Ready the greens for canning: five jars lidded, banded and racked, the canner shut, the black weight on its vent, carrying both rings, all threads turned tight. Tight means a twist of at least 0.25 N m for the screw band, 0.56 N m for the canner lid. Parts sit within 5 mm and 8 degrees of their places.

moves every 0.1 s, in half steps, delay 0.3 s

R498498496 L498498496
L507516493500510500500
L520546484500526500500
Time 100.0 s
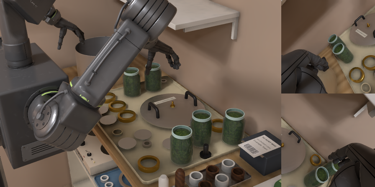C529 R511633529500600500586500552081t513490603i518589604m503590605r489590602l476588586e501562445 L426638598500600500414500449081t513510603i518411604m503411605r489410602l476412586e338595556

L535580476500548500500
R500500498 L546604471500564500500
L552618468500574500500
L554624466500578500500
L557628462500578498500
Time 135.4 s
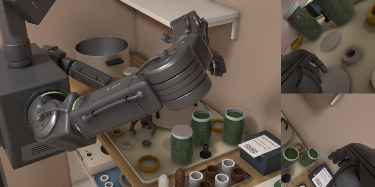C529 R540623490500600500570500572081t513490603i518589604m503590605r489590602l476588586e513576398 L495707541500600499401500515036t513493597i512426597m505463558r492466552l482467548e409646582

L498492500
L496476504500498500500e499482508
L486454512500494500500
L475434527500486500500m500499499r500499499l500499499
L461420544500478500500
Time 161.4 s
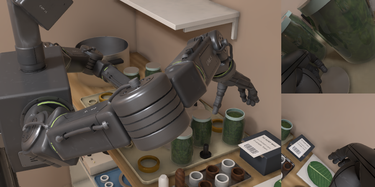C529 R552623451500600500586500550081t513490603i518589604m503590605r489590602l476588586e501576370 L521707526501600500400501502036t513493596i513427597m505463558r492466553l483467548e444647579

L498494500
L498480500
L496456502500502500500
L496428502500504500500m500499499r500499499l500499499
L494402503500506500500e498450520
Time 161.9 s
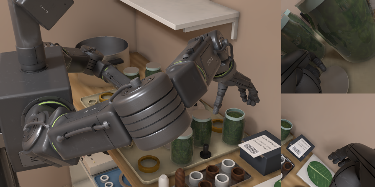C529 R552623452500600500586500550081t513490603i518589604m503590605r489590602l476588586e501576370 L521706526500600500400500502036t513493595i513427596m505463555r492467550l482467545e444646579

L496378504500512500500
L506368501500520500500
L525368491500530500500t500495500r500499499l500499499
L555386476500534500500
L585414460500536500500
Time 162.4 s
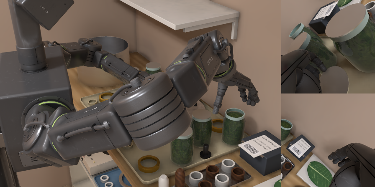C529 R552623452500600500586500550081t513490603i518589604m503590605r489590602l476588586e501576370 L521687527501600500400501507036t513494595i513427596m505462554r492466549l482466544e443637582

L611444449500534500500
L625468444500534500500
L629484449500536500500
L630496457500540498500e603498426
L620504476500544498500e591496426
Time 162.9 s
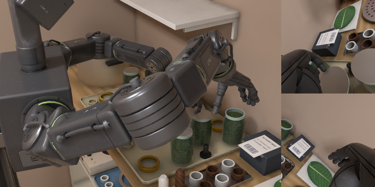C529 R552623452500600500586500550081t513490603i518589604m503590605r489590602l476588586e501576370 L538671520500600500405500531036t513494595i513427596m505462554r492465548l482465544e459632577

L609510499500548498500
L597508528500548498500
L592504557500548498500
L584498576500542496500
L571494583500534496500
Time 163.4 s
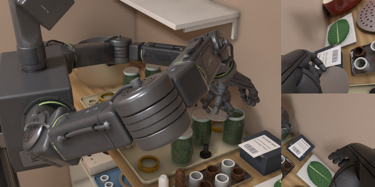C529 R552623451500600500586500550081t513490603i518589604m503590605r489590602l476588586e501576370 L562671516499600500419499559036t513494595i513427596m505462554r492465548l482465544e477631562

L550492568500522498500
L525494541500512498500
L508498519
hold
hold
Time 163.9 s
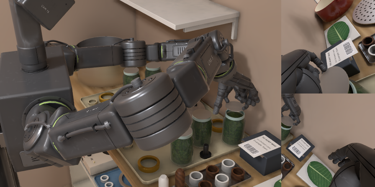C529 R552623451500600500586500550081t513490603i518589604m503590605r489590602l476588586e501576370 L576670529500600499434501575036t513494595i513427596m505462554r492465548l482465544e488628547

hold
L494518501506500501500
L492534501510500501500
L492544501
L494542499
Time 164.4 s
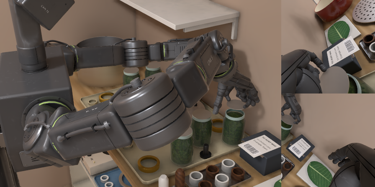C529 R552623451500600500586500550081t513490603i518589604m503590605r489590602l476588586e501576370 L577670530500600500435500576036t513494595i513427596m505462554r492465548l482465544e489627547

L494528499
hold
hold
hold
hold
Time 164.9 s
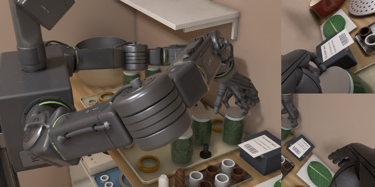C529 R552623451500600500586500550081t513490603i518589604m503590605r489590602l476588586e501576370 L576678530500600504435497576036t513494595i513427596m505462554r492465548l482465544e489631546

hold
hold
L494498499
hold
L494498501
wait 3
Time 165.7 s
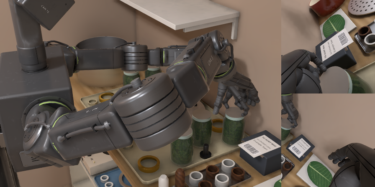C529 R552623451500600500586500550081t513490603i518589604m503590605r489590602l476588586e501576370 L576678530500600504435497576036t513494595i513427596m505462554r492465548l482465544e488631546

L496498500500502500500i500505500
L496498500500506500500t500498502i500503502m500501502r500500501l500500501
L496498500500508500500t500503505i500497505m500501506r500502503l501502503
Lt500506506i500494506m500501507r499500504l500501503
Lt500507505i500493505m500500506r500501503
Li500493503r500500502l500500502
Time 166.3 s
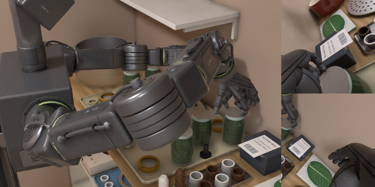C529 R552623451500600500586500550081t513490603i518589604m503590605r489590602l476588586e501576370 L576678530500600504436497577036t513494596i513427597m505463555r492465549l482465544e489630546

L496502500500502500500i501496502r500500502
R496500502502500500500 L494496497i501499501m500500501r500500502
R485506506517502508500 L489478491500496500500i500501500l500500501
R473514511534504516500 L481464476500490500500i500502499r500500502l500500501
R464526516551508524500 L464460445500490500500l500500501e472496551
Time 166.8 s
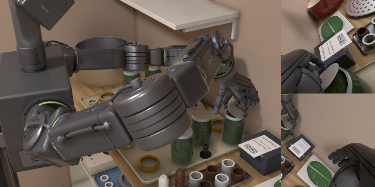C529 R552623451500600500586500550081t513490603i518589604m503590605r489590602l476588586e501576370 L576678530500600504438497578048t513501602i513418604m505463562r492466553l482467548e489630545

R457532519563510530500 L444468413l500500501
R453536521568510534500 L423480382
R451538522572510537500e488574444 L409488364498498500500
R451538522574510537500 L396490357496498500500
R451540524574510535500 L386490360i500501500
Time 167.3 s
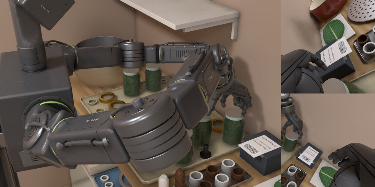C529 R546627455488595529589498546081t513490603i518589604m503590605r489590602l476588586e500586361 L570672521500600504434497575047t513501602i513420603m505464562r492466555l482467549e483630555

R451540524574510535500 L372492374494498501500
R453540525570510535500e493580471 L357498394e475506527
R455538525565510532500 L344512427
R457532523555506527500 L334528458496502502500
R468522516538504519500 L334548492
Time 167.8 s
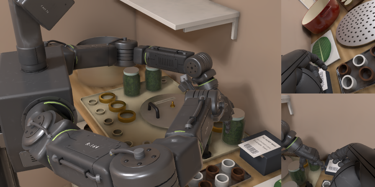C529 R537635461471563572592498539081t513490603i518589604m503590605r489590602l476588586e497602352 L549670494501600503433498574046t513501602i513421603m505464562r492466555l482467549e478632561

L339566517
R489504505 L355580537498504502500
L372590545
L396588546
L419578541
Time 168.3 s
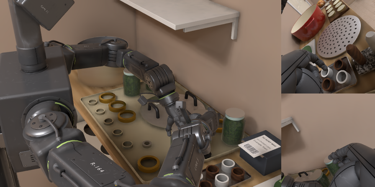C529 R531639465467534588594500535081t513490603i518589604m503590605r489590602l476588586e496614350 L517678489501600501433500574046t513501602i513421603m505464562r492466555l482467549e463638573

L448552528
L474528515500500502500
hold
hold
hold
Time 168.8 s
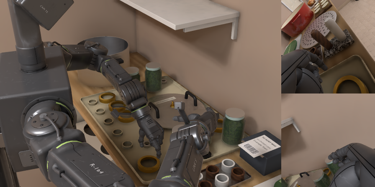C529 R530639466467534588594500535081t513490603i518589604m503590605r489590602l476588586e496615350 L500693497500600501434500575046t513501602i513421603m505464562r492466555l482467549e447642579

hold
hold
hold
L500500500
hold
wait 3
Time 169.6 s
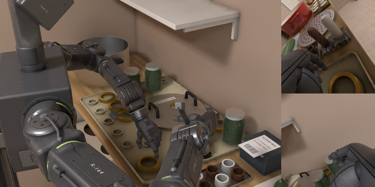C529 R530639466467534588594500535081t513490603i518589604m503590605r489590602l476588586e496615350 L499694497500600501434499575046t513501602i513421603m505464562r492466555l482467549e447642579

Lt500501500i501498500m500500503
Lt500504501i503495502m499496519
Lt500507501i505494502m499477536
Lt500507501i506493501m500456538
Lt500506500m501453524
Lm501468507
Lm501484500
